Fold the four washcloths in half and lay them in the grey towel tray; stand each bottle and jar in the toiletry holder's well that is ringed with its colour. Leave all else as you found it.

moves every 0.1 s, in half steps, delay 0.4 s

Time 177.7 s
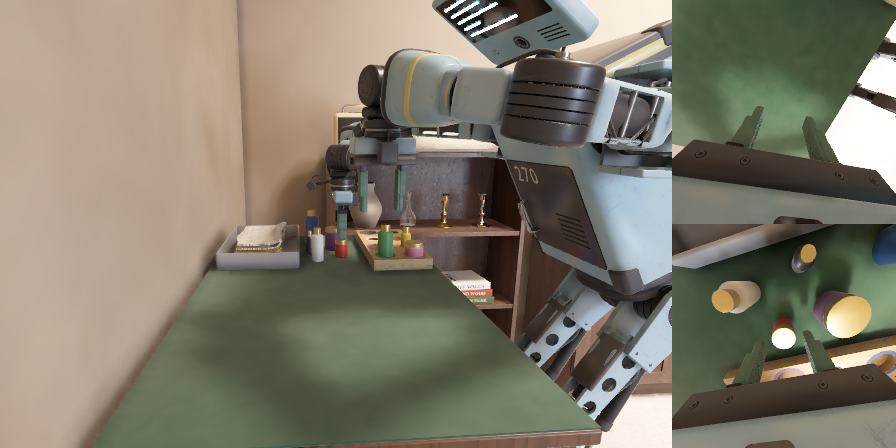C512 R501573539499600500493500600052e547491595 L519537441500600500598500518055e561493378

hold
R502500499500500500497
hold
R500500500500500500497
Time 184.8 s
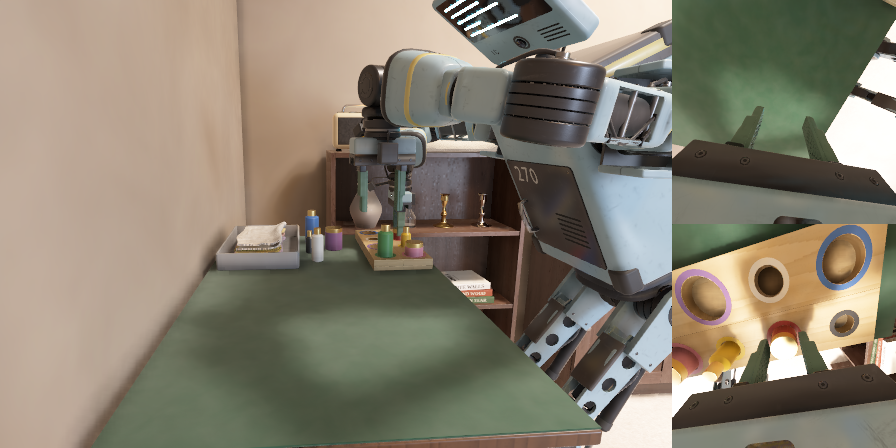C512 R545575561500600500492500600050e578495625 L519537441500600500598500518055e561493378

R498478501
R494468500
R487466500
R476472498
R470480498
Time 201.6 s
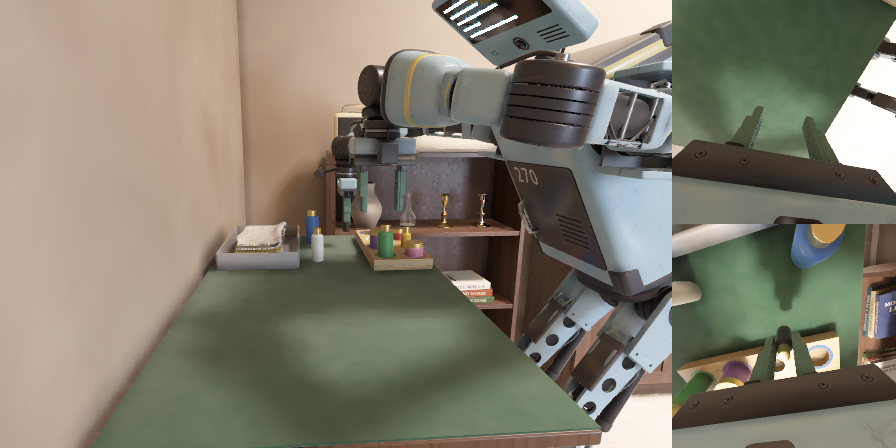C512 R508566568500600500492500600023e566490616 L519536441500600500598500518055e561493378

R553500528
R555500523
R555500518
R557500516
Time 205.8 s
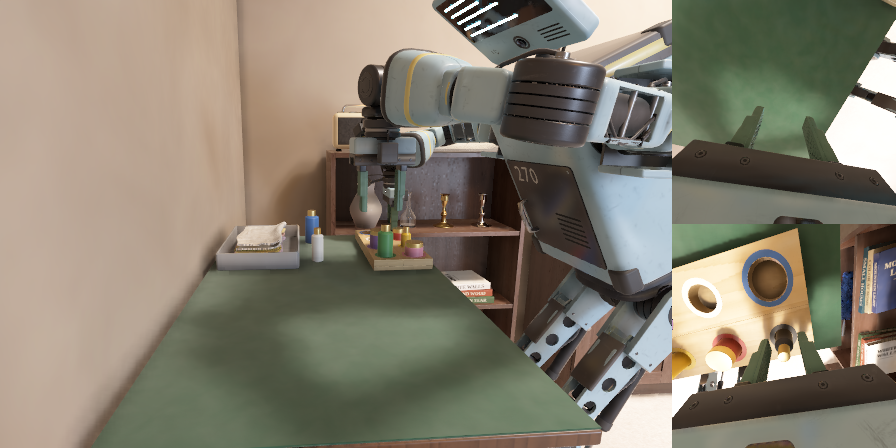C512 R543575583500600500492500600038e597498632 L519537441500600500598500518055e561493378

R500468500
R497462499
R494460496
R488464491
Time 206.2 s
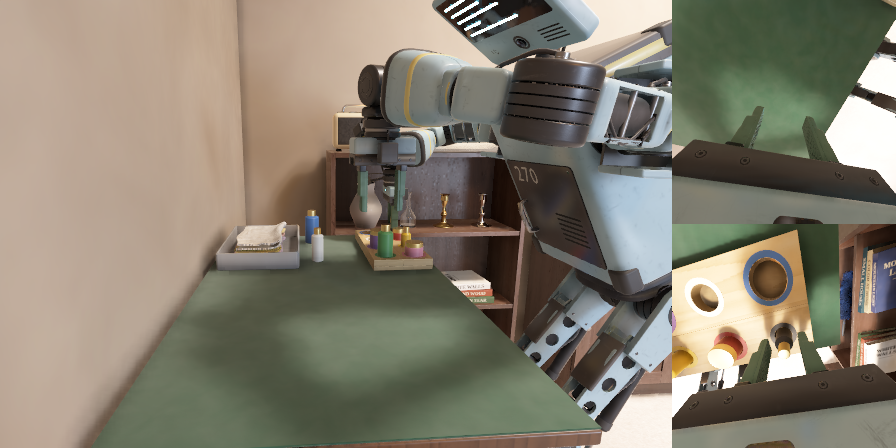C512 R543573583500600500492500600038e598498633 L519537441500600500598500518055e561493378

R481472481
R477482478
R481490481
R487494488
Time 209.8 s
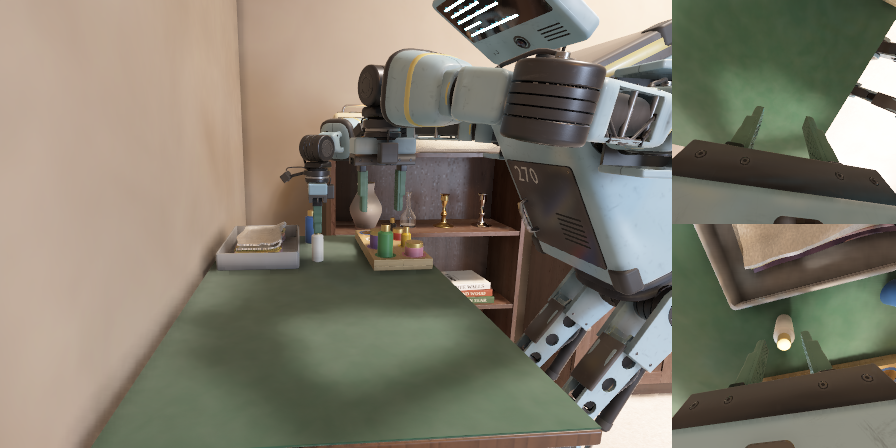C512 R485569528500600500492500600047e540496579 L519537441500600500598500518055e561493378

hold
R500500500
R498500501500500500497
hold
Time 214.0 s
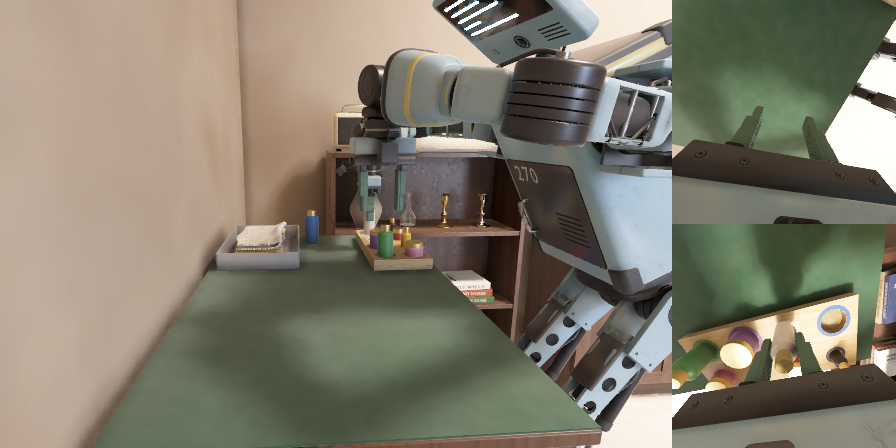C512 R524564559500600501493499600031e569492618 L519537441500600500598500518055e561493378

hold
hold
R498502501
R496504501
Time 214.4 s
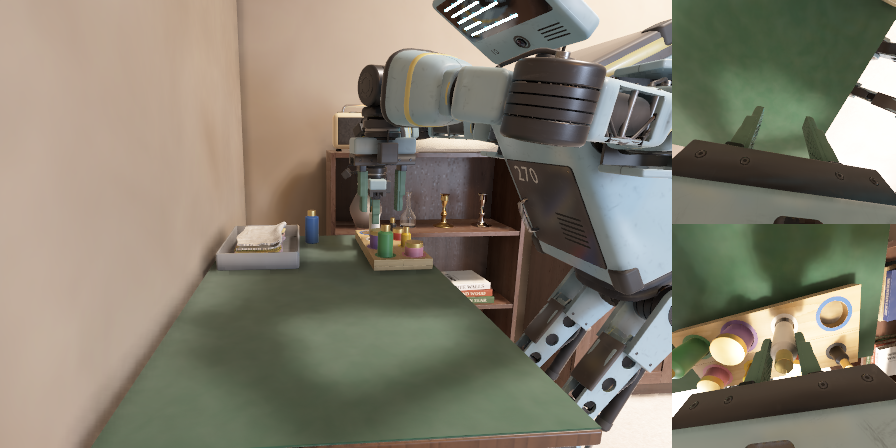C512 R526566559500600501493499600031e570493619 L519537441500600500598500518055e561493378

R497506503
R499506503
R500508500
R500510500
R500510500
R500510500
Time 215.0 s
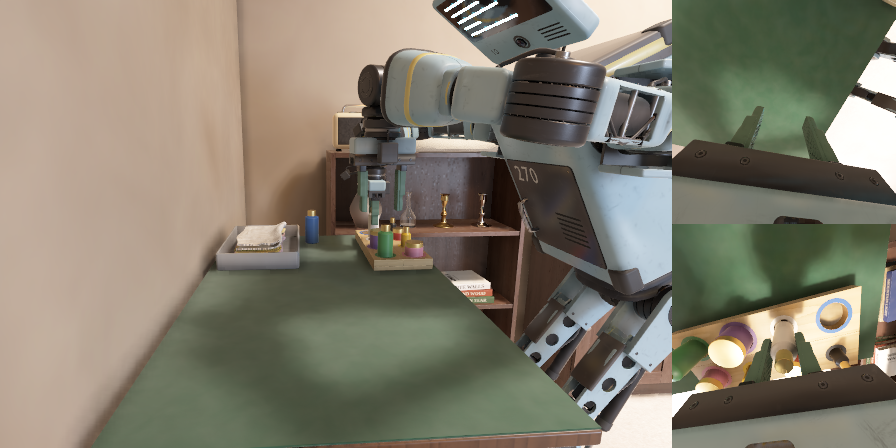C512 R526567560500600501492499600031e569493619 L519537441500600500598500518055e561493378

R500512500
R500512500
R500510500e497494499
R500510500e497494499
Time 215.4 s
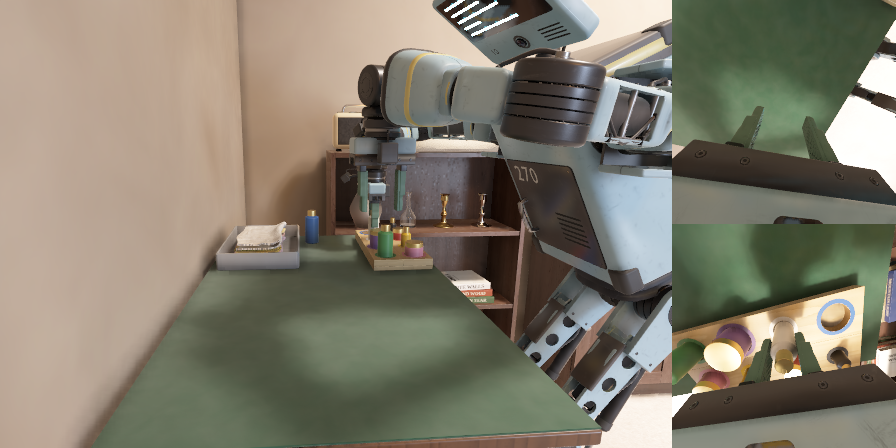C512 R526569559500600501493500600031e569494619 L519537441500600500598500518055e561493378

R499510498
R500512500
R500510500
R500500500
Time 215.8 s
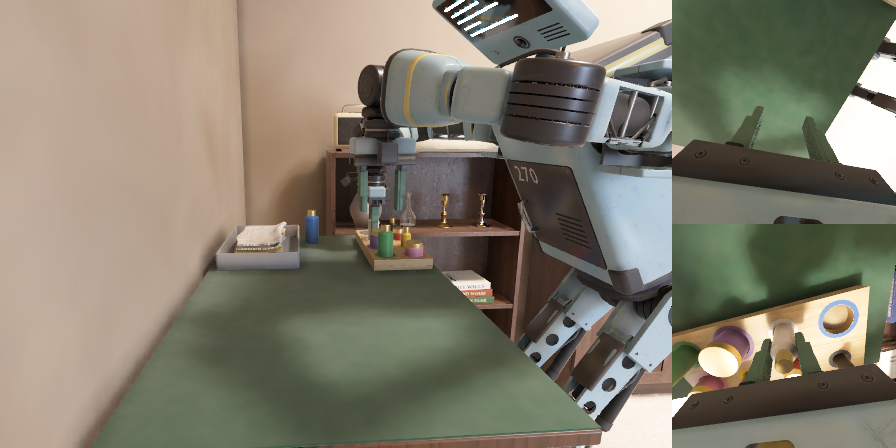C512 R526572559500600500493500600031e568494618 L519537441500600500598500518055e561493378

hold
hold
hold
hold
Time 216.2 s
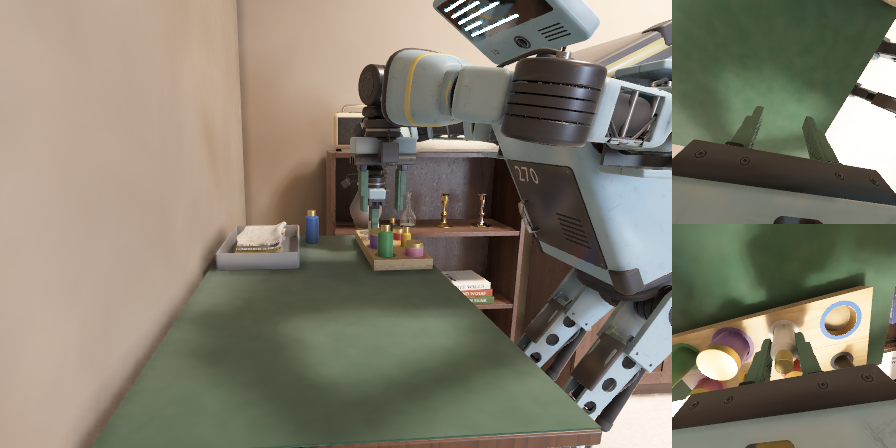C512 R526573559500600501493499600031e568494618 L519537441500600500598500518055e561493378

hold
R500500500500500500515
hold
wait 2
R501496502
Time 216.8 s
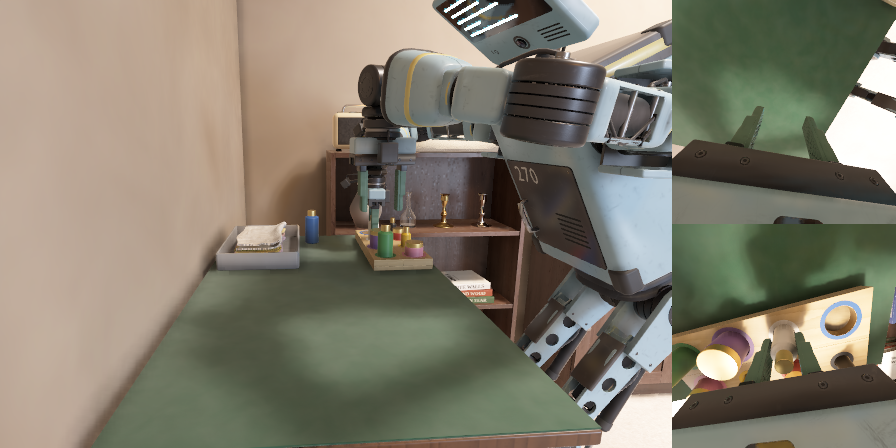C512 R526573559500600501493500600032e568494618 L519537441500600500598500518055e561493378

R501488502
R500478500
R500468500
R500460500
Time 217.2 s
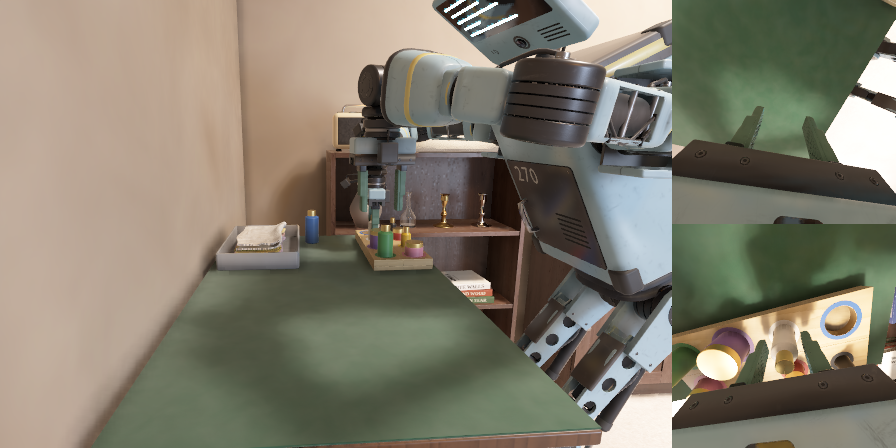C512 R526572559500600501493499600046e568494618 L519537441500600500598500518055e561493378

R500452500
R496452501
R485460505
R474470509
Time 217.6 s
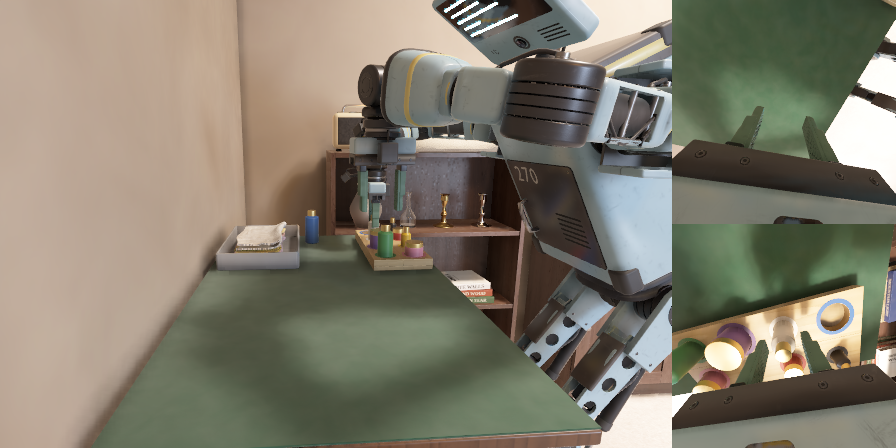C512 R526566560500600500493500600046e570492619 L519537441500600500598500518055e561493378

R468480512
R467488514
R472492512e494490496
R479494507
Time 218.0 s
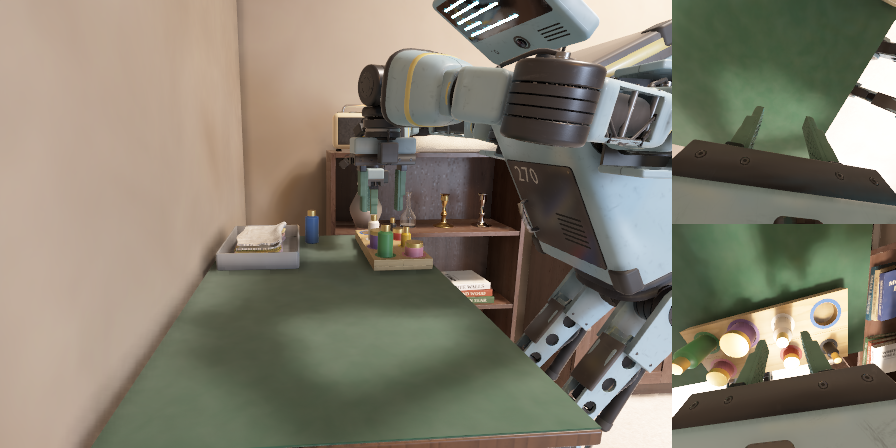C512 R523557561500600500493500600046e570490619 L519537441500600500598500518055e561493378

R489496504
hold
hold
R489502504
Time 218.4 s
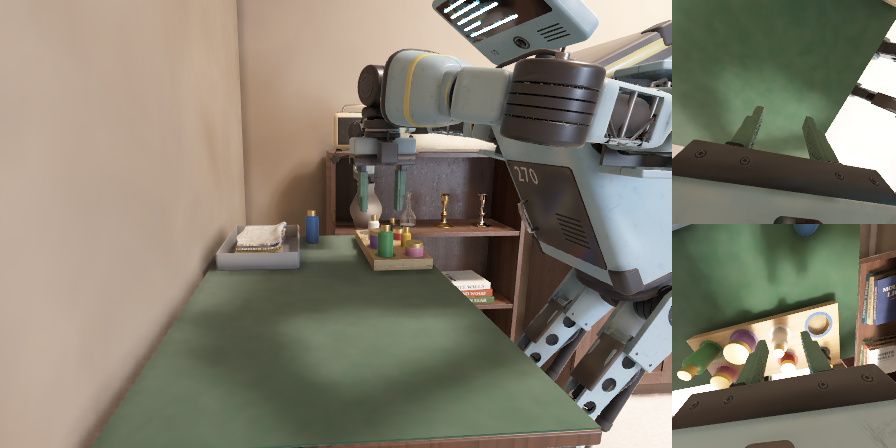C512 R517555563500600500493500600046e568488618 L519537441500600500598500518055e561493378

R476500509500500500503
R462500514
R454500519
R448500521
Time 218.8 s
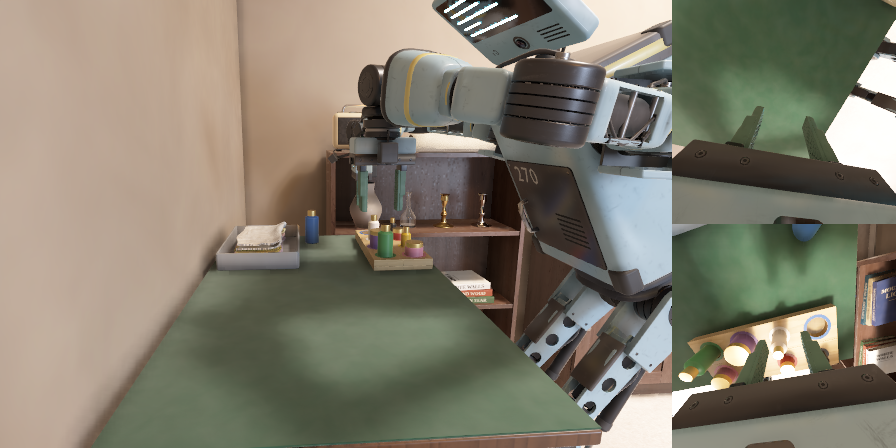C512 R516555564500600501493500600046e568488618 L519537441500600500598500518055e561493378

R442500523499500503504
R440500524e478498480
R439500526500500500503e474496475
R440500524e470496470
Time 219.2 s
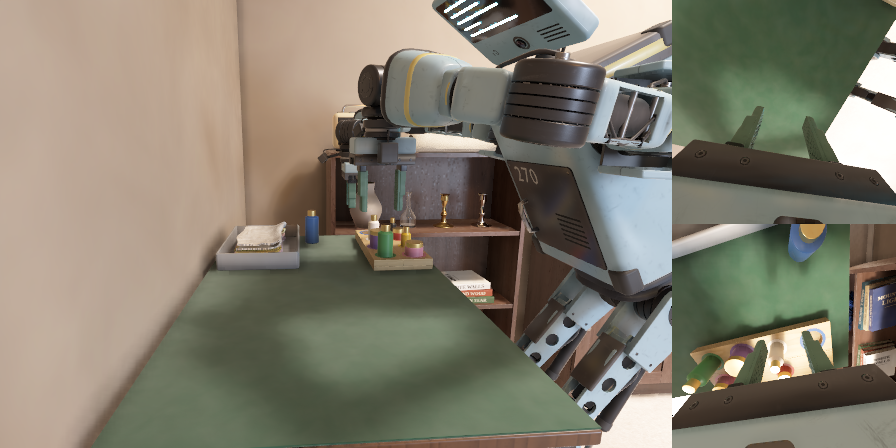C512 R506555567501600500493500600049e565489615 L519537441500600500598500518055e561493378

R440500524
R440498524
R443504525501500502503
R452514520
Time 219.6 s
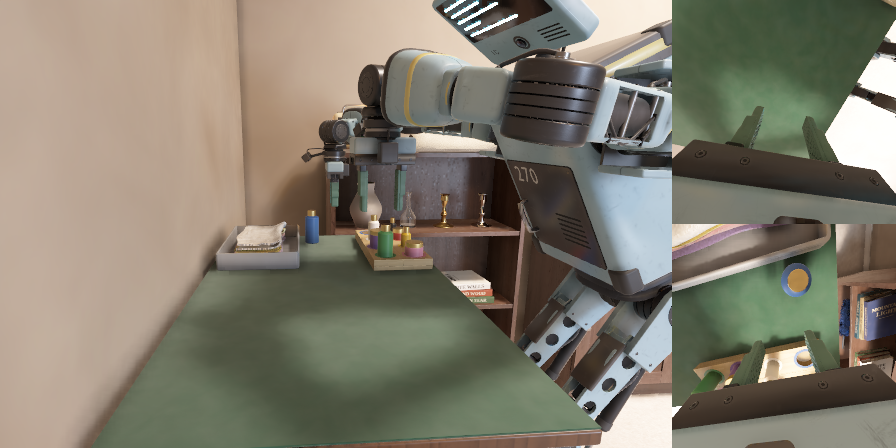C512 R493555573501600500492500600056e559489609 L519537441500600500598500518055e561493378

R464526513
R481544507
R492556503
R498558501
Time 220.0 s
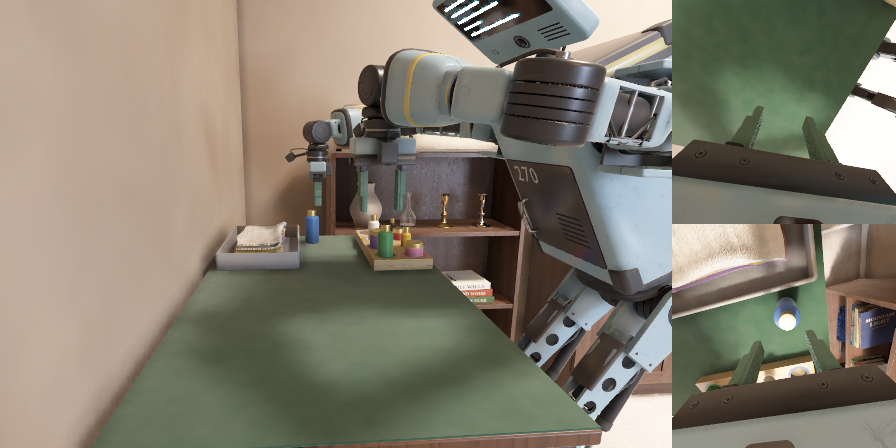C512 R481556578501600500492500600059e553491603 L519537441500600500598500518055e561493378

R500552500
R500542500e499514496
R500532500e499508496
R500516500
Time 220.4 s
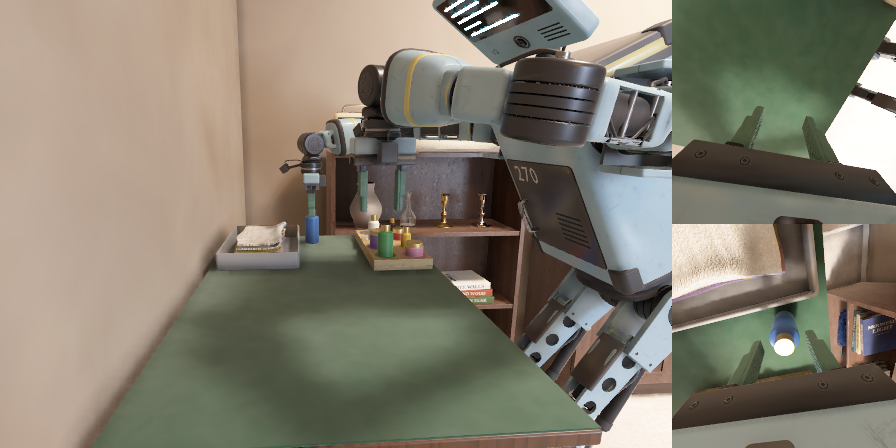C512 R479567579500600500492500600059e550496600 L519537441500600500598500518055e561493378

hold
R500500500
R500500500500500500497
hold
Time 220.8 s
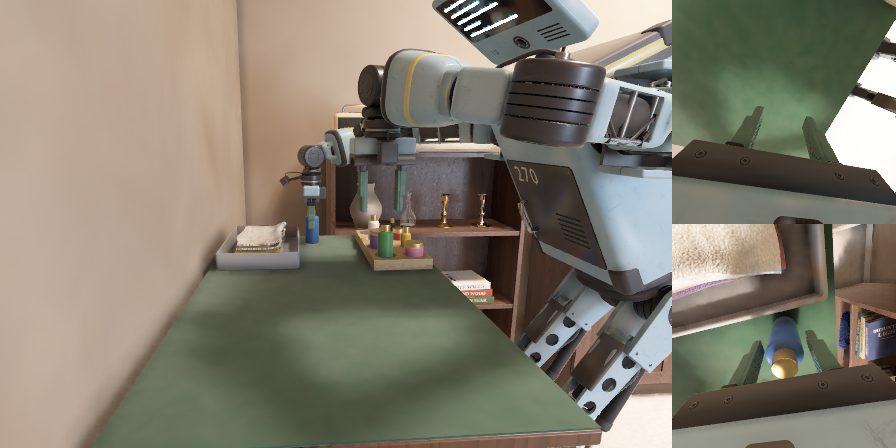C512 R479574579500600500492500600059e550499599 L519537441500600500598500518055e561493378

R500500500500500500497 L500500500
hold
R502500499500500500497
hold
R500500500500500500497
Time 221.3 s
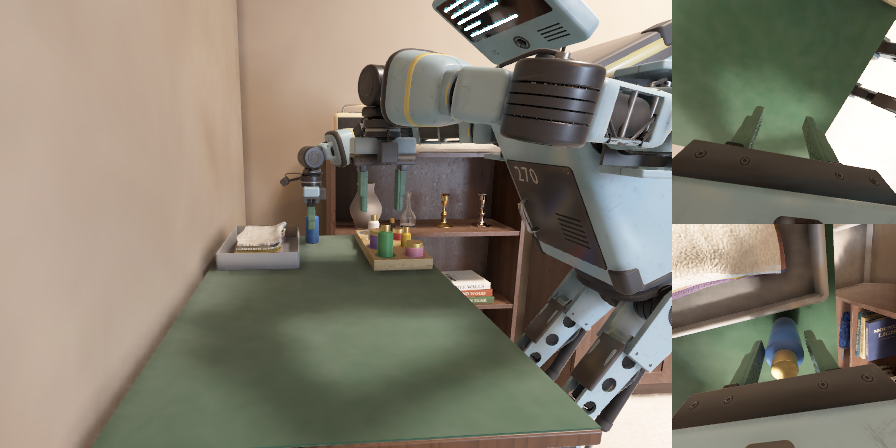C512 R478574579500600500492500600054e550499599 L519537441500600500598500518055e561493378

hold
R500500500500500500497
hold
R500500500500500500497
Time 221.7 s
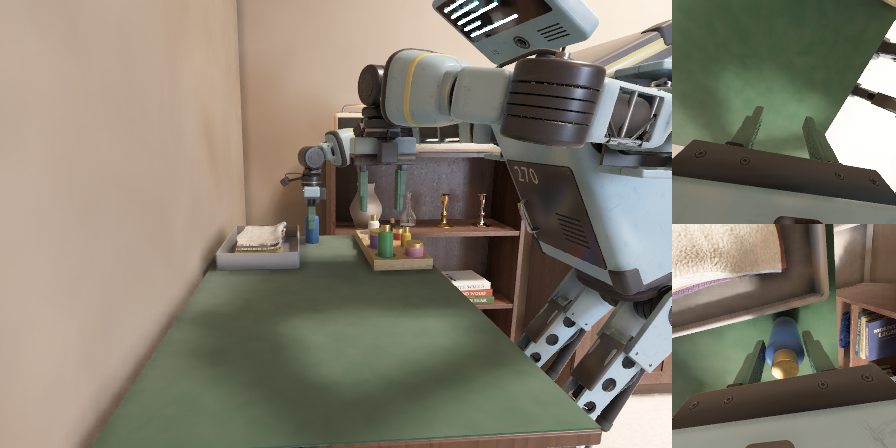C512 R479574579500600500492500600048e550499599 L519537441500600500598500518055e561493378

hold
R500500500500500500497
hold
R500500500500500500497
hold
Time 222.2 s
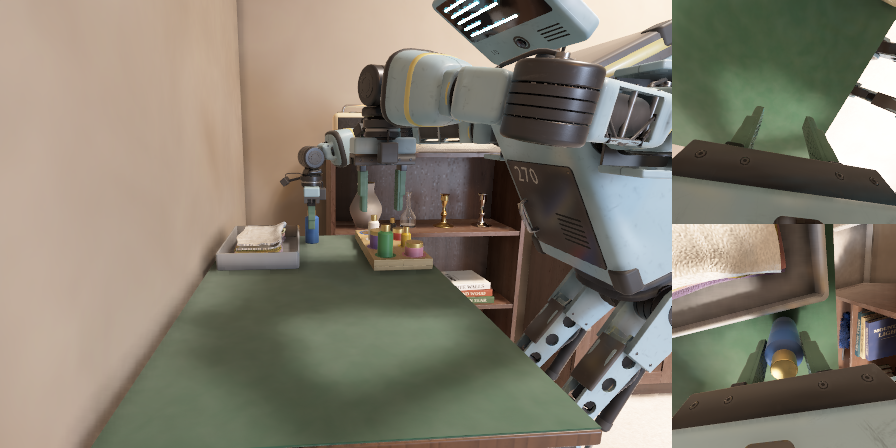C512 R479574579500600500492500600043e550499599 L519537441500600500598500518055e561493378

hold
R500490500
R500476500
R500462500
R502456499
R509456501500498500500
R520464501
R535478502
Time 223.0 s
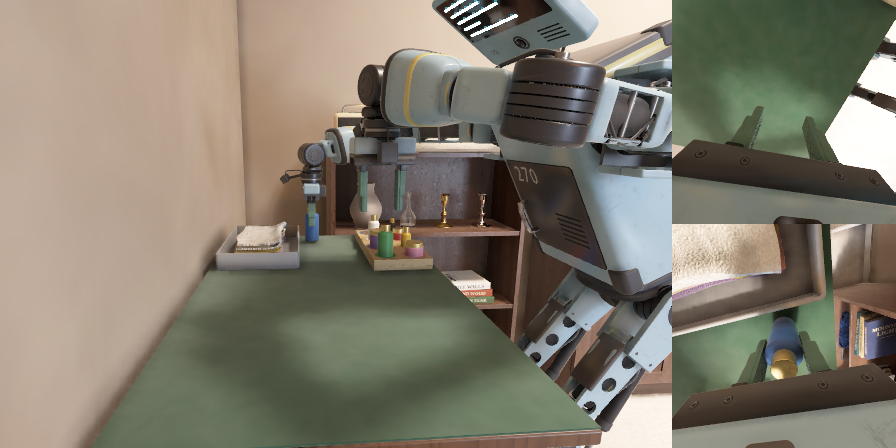C512 R479570579500600500492500600043e550497600 L519537441500600500598500518055e561493378

R547490502e533484537
R554496504
R558500502
R559502504
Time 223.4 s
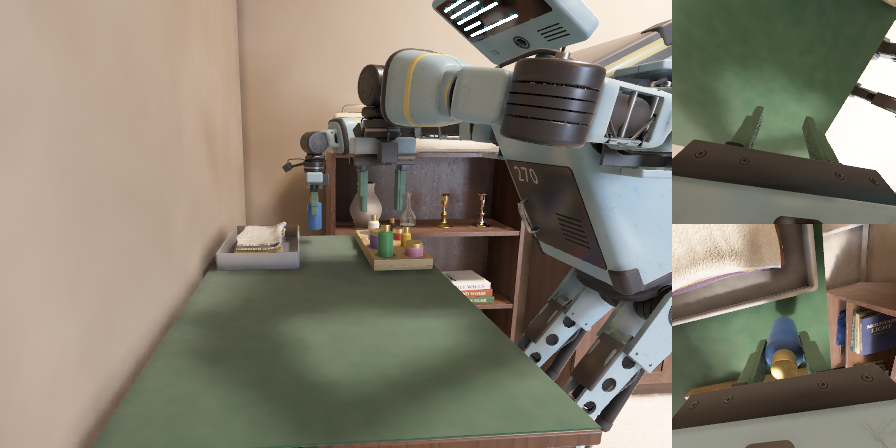C512 R483562579500600500491500600043e554493605 L519537441500600500598500518055e561493378

R556500503
R556500503
R558498502
R558498502
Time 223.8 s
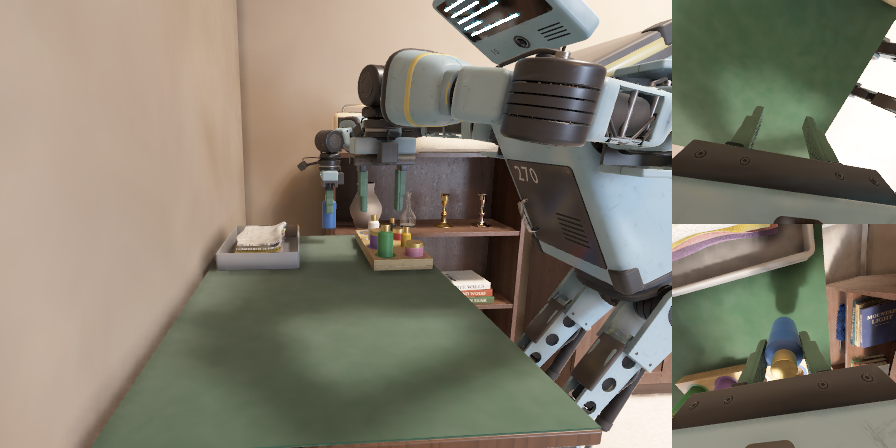C512 R495562580500600500491500600043e562492613 L519537441500600500598500518055e561493378

R557500505
R559500504e539498524
R556500503497500499500
R549502501
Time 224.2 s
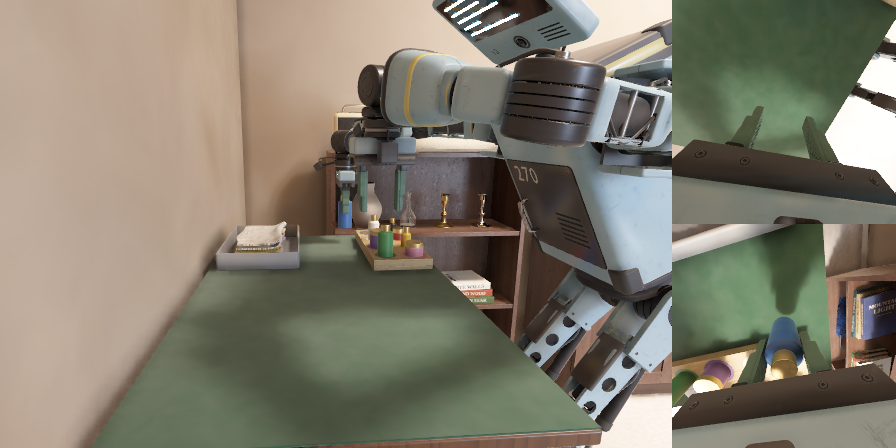C512 R508562580499600500491500600043e571493621 L519537441500600500598500518055e561493378

R541504502
R529510502
R515514501
hold
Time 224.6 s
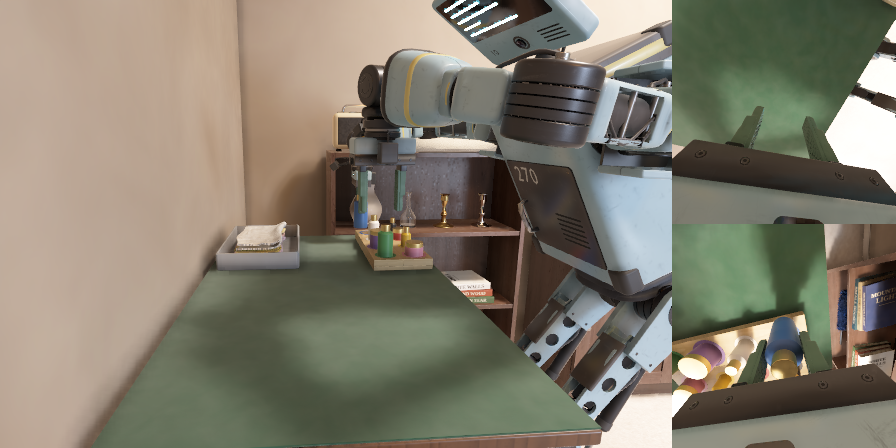C512 R520562581499600499492501600043e581493626 L519537441500600500598500518055e561493378

R502504499
R500500500
hold
hold
